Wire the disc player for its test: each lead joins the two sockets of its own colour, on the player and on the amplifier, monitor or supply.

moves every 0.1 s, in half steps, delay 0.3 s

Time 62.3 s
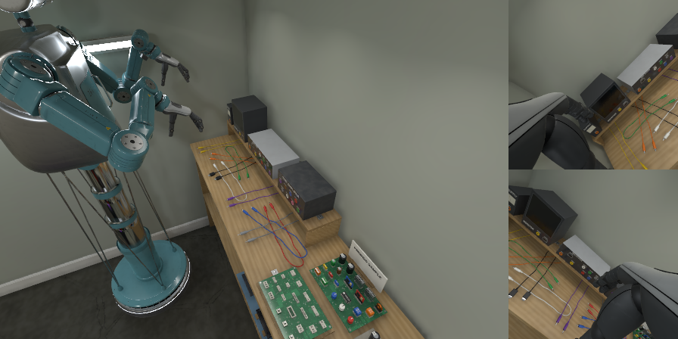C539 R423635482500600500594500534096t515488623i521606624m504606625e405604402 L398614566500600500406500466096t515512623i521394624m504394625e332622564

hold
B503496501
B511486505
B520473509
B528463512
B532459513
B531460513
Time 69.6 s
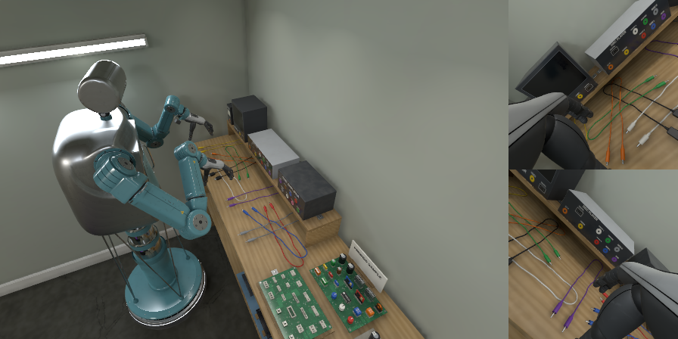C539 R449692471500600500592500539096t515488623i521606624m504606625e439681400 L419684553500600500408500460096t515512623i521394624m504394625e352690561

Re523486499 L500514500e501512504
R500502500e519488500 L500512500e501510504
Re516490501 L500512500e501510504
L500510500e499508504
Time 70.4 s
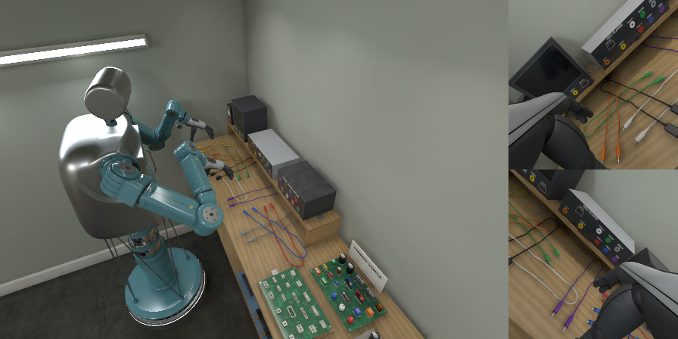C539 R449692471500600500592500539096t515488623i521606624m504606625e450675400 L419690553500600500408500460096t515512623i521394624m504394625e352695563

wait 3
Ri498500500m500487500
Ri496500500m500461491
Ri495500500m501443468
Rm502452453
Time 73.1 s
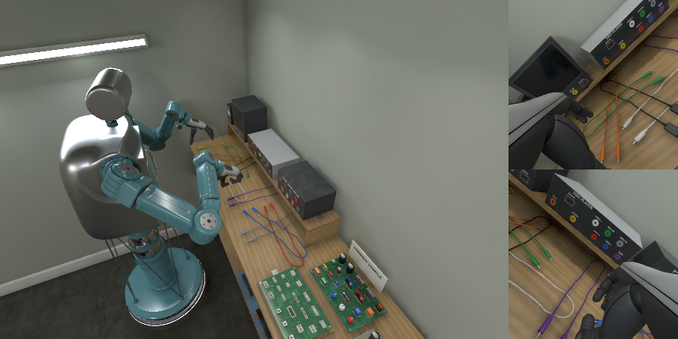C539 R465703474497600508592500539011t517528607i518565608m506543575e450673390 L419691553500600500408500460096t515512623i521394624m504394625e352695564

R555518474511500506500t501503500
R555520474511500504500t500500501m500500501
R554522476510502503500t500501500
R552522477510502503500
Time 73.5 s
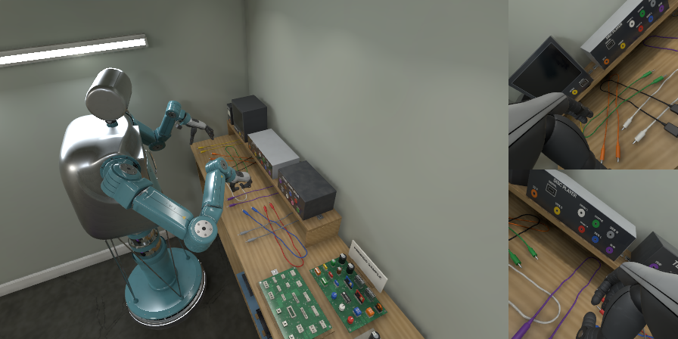C539 R476706469494599514592501539007t517529606i519560606m506543573e448671382 L419691553500600500408500460096t515512623i521394624m504394625e352695564

R551522479510500503500
R549524480510500503500
R545526483508502502500
R542528488508502502500
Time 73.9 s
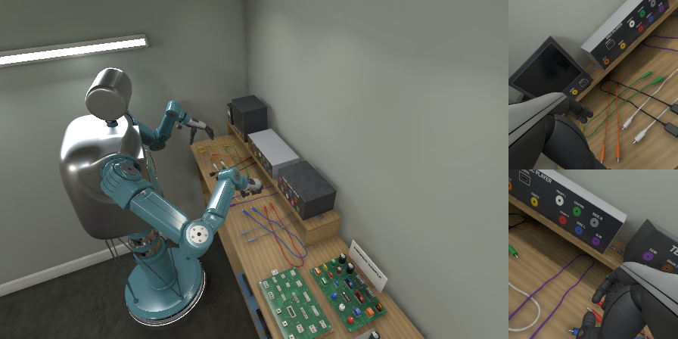C539 R487711464491597521592500538008t517530606i518563608m506543574e445670376 L419691553500600500408500460096t515512623i521394624m504394625e352695564

R538526493508500502500
R532526498508500502500
R528526499506500502500
R525526500506500502500
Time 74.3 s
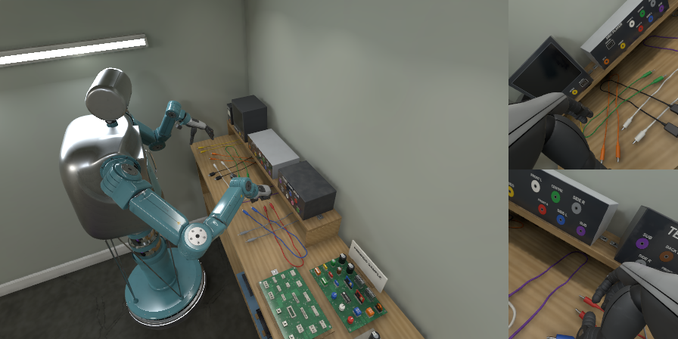C539 R497716461489596527593500538008t517530606i518563608m506543574e444671374 L419691553500600500408500460096t515512623i521394624m504394625e352695564

R520522502
R515520505
R511514504502502501500
R506508502
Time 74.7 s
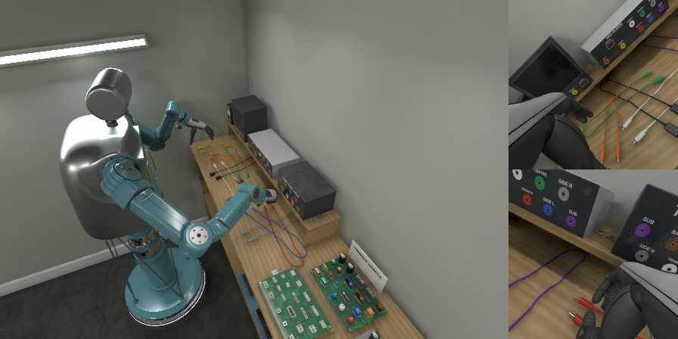C539 R503722461487594531592500538008t517530606i518563608m506543574e445672376 L419691553500600500408500460096t515512623i521394624m504394625e352695564

R502502501500500500500
hold
hold
R512518508503500490500
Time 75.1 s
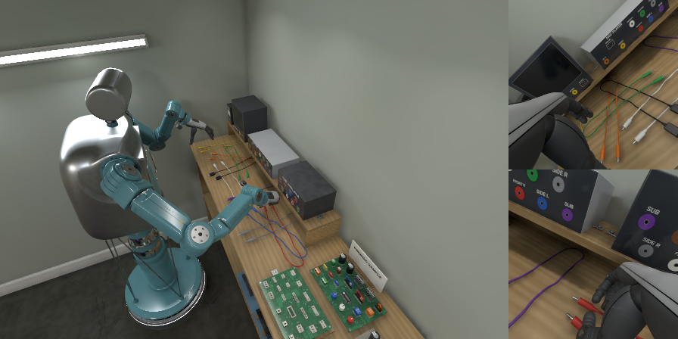C539 R504724462487594532593500537008t517530606i518563608m506543574e445674378 L419691553500600500408500460096t515512623i521394624m504394625e352695564

R522536516507502484500
R522538516506502487500
R520526511
R511514506
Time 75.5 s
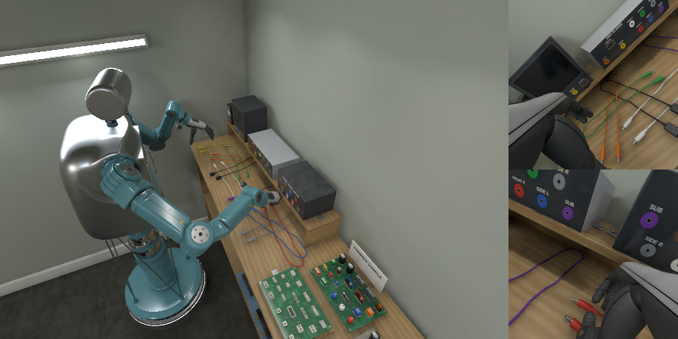C539 R506726463491594533593496538008t517530606i518563608m506543574e445674379 L419691553500600500408500460096t515512623i521394624m504394625e352695564

hold
Rt500500501
hold
hold
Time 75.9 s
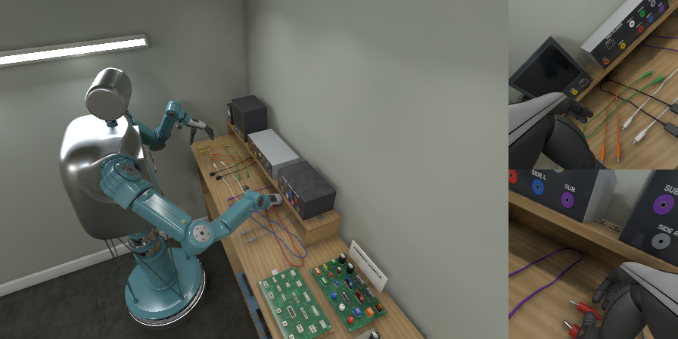C539 R510730465495593535593492537008t518530606i518563608m506543574e444678383 L419691553500600500408500460096t515512623i521394624m504394625e352695564

R500506500
R504508501
R504510501
R502512501
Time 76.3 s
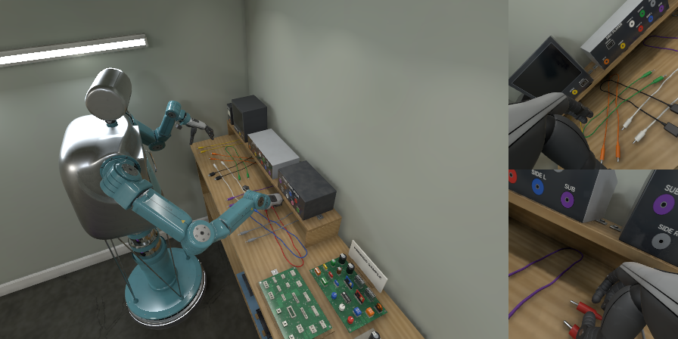C539 R510730465494594535593492537008t518530606i518563608m506543574e444678383 L419691553500600500408500460096t515512623i521394624m504394625e352695564

R500500500
hold
hold
hold
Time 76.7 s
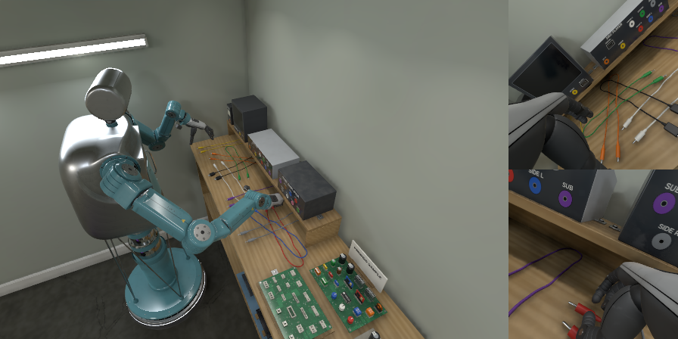C539 R511731465494594535593492537008t518531606i518563608m506543574e445678384 L419691553500600500408500460096t515512623i521394624m504394625e352695564

hold
Rt499500500
hold
hold
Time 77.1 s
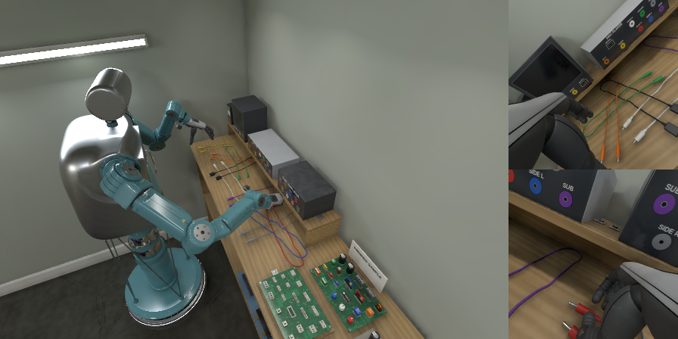C539 R511730465494594535593492537008t518530607i518563608m506543574e445678384 L419691553500600500408500460096t515512623i521394624m504394625e352696564

R496506501
R494514500501500498500
R494516500t500505500i500495500
hold
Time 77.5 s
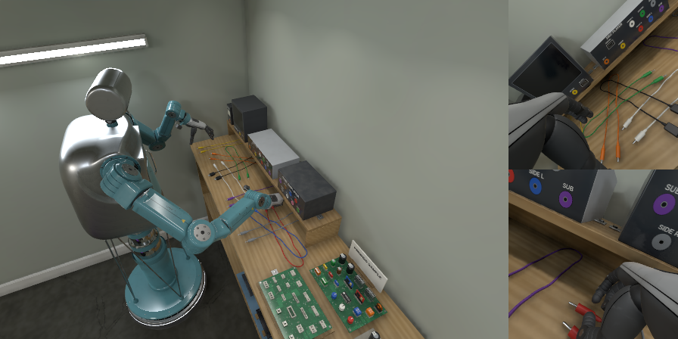C539 R510730465494594535593492537008t517530607i518563608m506543574e445678384 L419691553500600500408500460096t515512623i521394624m504394625e352695564

hold
Rt500502500i501495500
R497516501t500502500i501495500
Rt500502500i501495500
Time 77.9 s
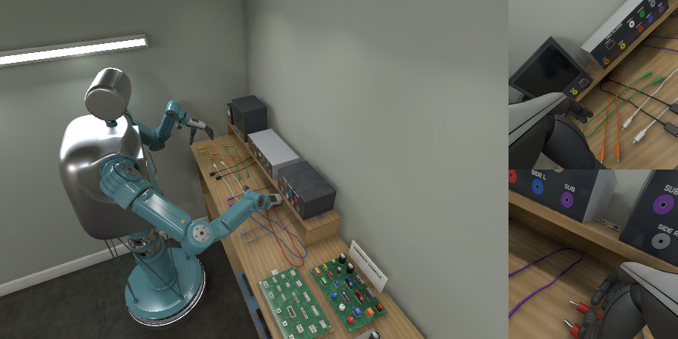C539 R510731465495593535593491537002t518534606i518559608m506543574e444678383 L419691553500600500408500460096t515512623i521394624m504394625e352695564

Rt500502501i500495500
Rt500501499i500497498m500500499
Rm500500498
hold
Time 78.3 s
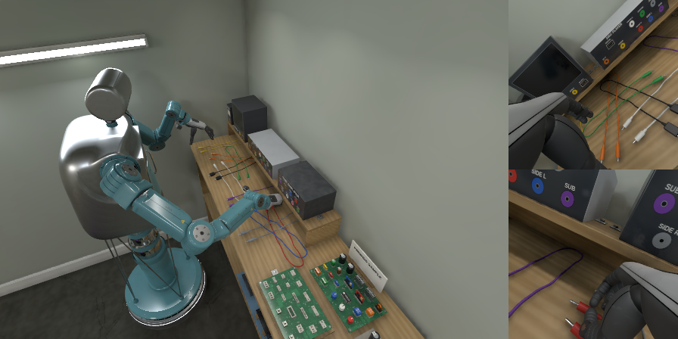C539 R510731465495593535593491537000t518536606i519555608m506543574e444678383 L419691553500600500408500460096t515512623i521394624m504394625e352696564

Rm500500498
hold
Rt500502500i500498500
hold
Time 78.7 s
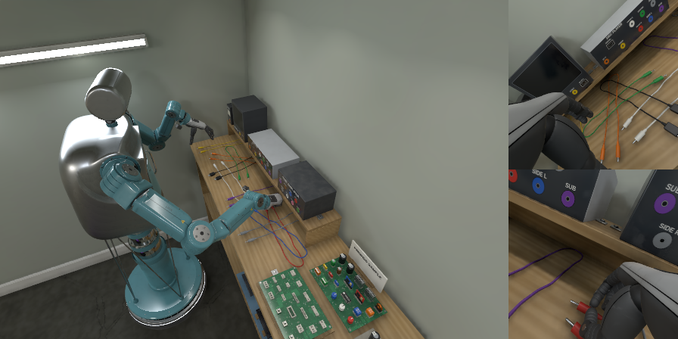C539 R510731465495593535593491537000t518536605i519554606m506543572e444678383 L419691553500600500408500460096t515512623i521394624m504394625e352696564

R485508495497504501500
R468498488497510503500t500502500i500498500
R452480478498526508500t500502500
R445458467498544514500t500502500i500498500m500500499
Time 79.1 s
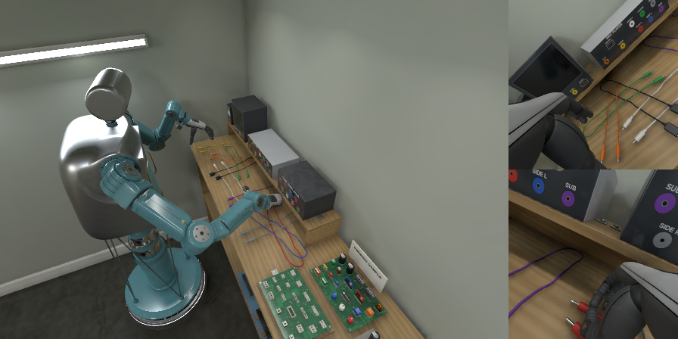C539 R510731465495594535593491537000t518537605i519552606m506543571e444678383 L419691553500600500408500460096t515512623i521394624m504394625e352695564

R457456469498544514500t500503499i500497499
R480476483498526508500t501504499i501496499
Rt501504498i501496498m500501499
Rt501505498i501495498
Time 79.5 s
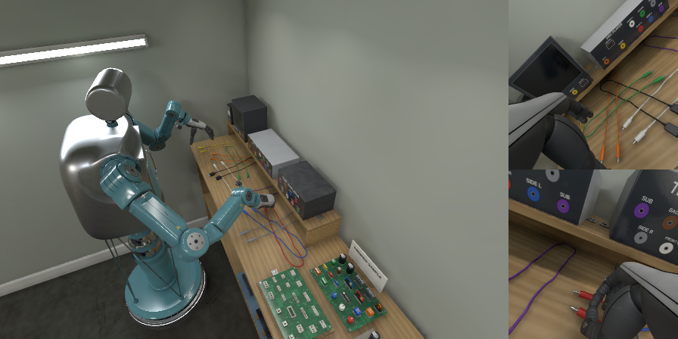C539 R500725460496594534599498516000t518539605i519551606m506543571e440680377 L419691553500600500408500460096t515512623i521394624m504394625e352696564

Rt500502499i500498499m500500497
R498500499498498499500t500501500i500499500
R496502499494494498500t500497501i499505501m500499500
R496504499490490499500t500493501i499511501m500501503
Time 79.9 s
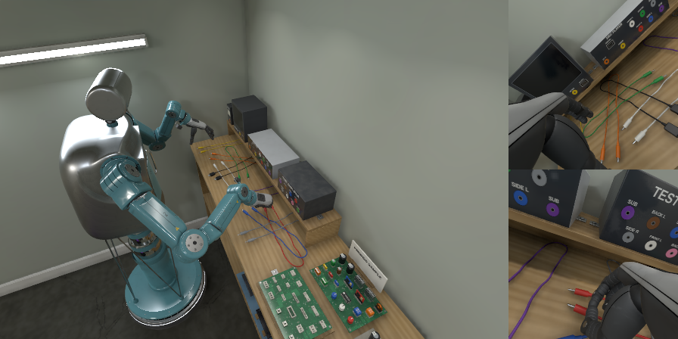C539 R499724459497594534600500508000t518539605i520550606m506544569e439680376 L419691553500600500408500460096t515512623i521394624m504394625e352695564

R494504500488488498500t500492501i498512501m500501504
R494504500488488498500m500501504
R494504500488488498500
R496504499490490499500i500502500m500500502
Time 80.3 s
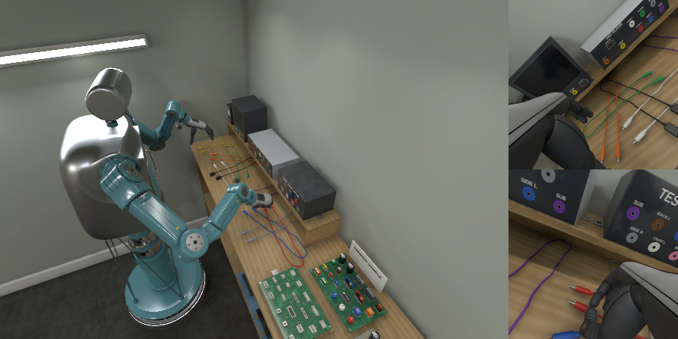C539 R498724458496596529599500513000t518535606i519557607m506544570e440679377 L419691553500600500408500460096t515512623i521394624m504394625e352695564

hold
R498500499498498499500m500500501
hold
R500500500
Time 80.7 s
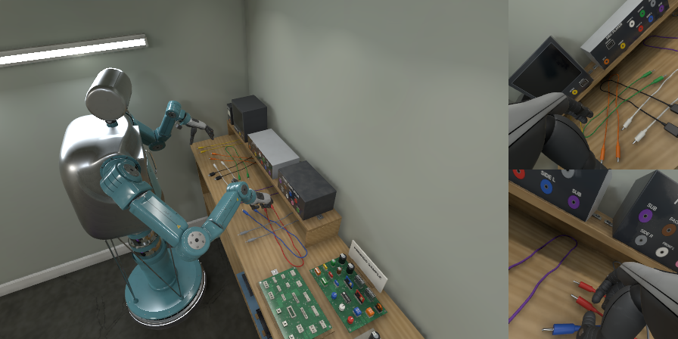C539 R497725458495598521598500521008t518531606i518563608m506544573e441678377 L419691553500600500408500460096t515512623i521394624m504394625e352695564

R502502501
R515512505496500511500
R532524511494498525500
R530526512494498523500
R516524507
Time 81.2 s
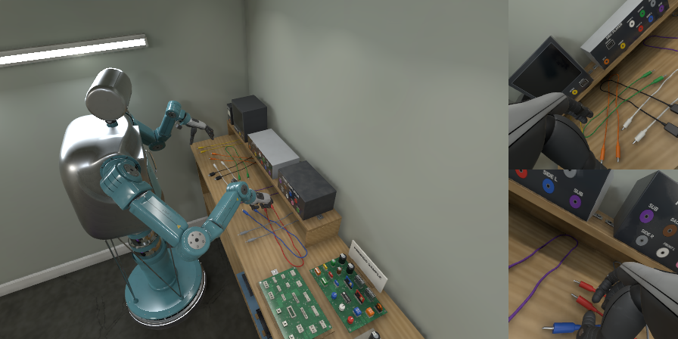C539 R497725458495598520598500521008t518531606i518564608m506544574e441678377 L419691553500600500408500460096t515512623i521394624m504394625e352695564

R504516501499500502500m500499501
hold
hold
hold
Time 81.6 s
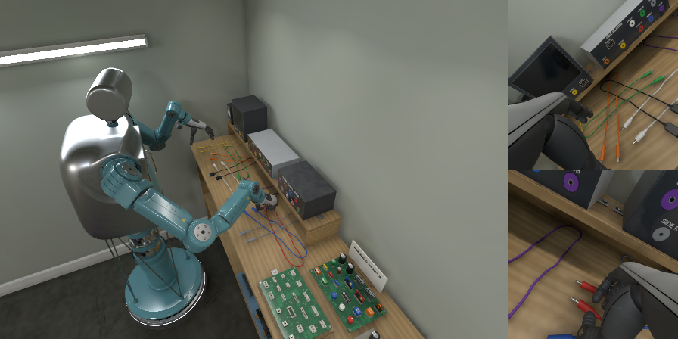C539 R501730460482597517597514522008t518531607i518564608m506544574e445678385 L420691553500600500408500460096t515512623i521394624m504394625e352695564

R500502500
R500504500i499500500
R500506500
R500508500
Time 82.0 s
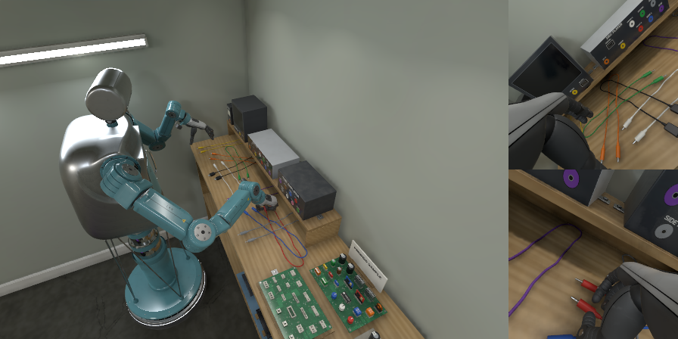C539 R502731460482597517597514522008t518530607i518564608m507543575e445678385 L419691553500600500408500460096t515512623i521394624m504394625e352695564

hold
R499508502
R500500500
hold
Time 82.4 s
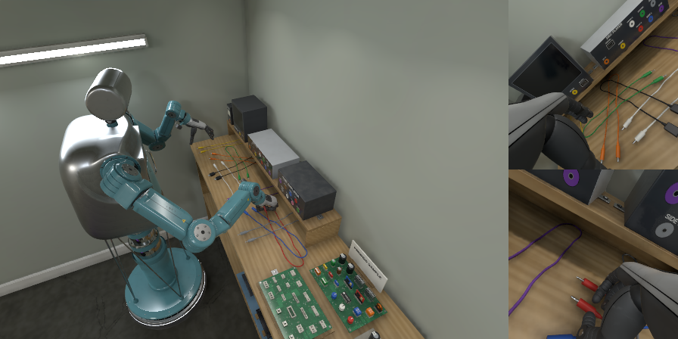C539 R502731459483597517597513522008t518530607i518563607m507543575e445678385 L419691553500600500408500460096t515512623i521394624m504394625e352695564

hold
hold
R499500502i499501501
hold
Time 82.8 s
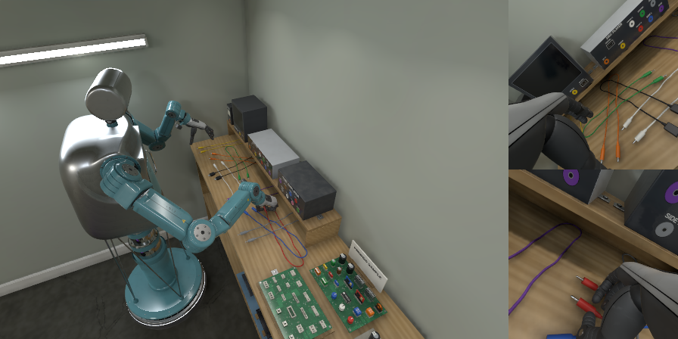C539 R502731459483597517597513522008t518530607i518563608m507543575e445678385 L419691553500600500408500460096t515512623i521394624m504394625e352696564

hold
R497506501
R497510501499500502500t500503500i500497500
R497510501t500505500i501494500
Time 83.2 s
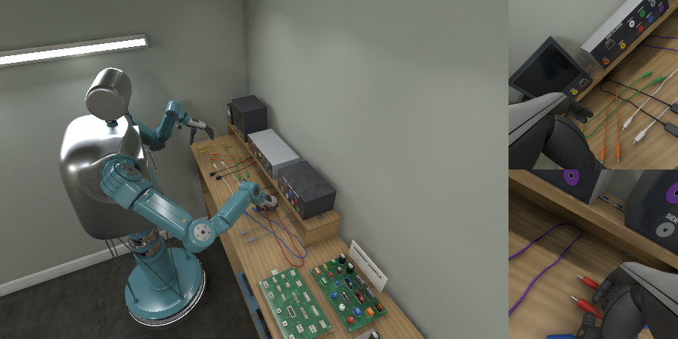C539 R502731460482597517597514522008t518530607i518564608m507543575e445678385 L419691553500600500408500460096t515512623i521394624m504394625e352695564

R499504502
Ri501494500
Rt500501500i500497500
Rt500504497i501493496m500500498
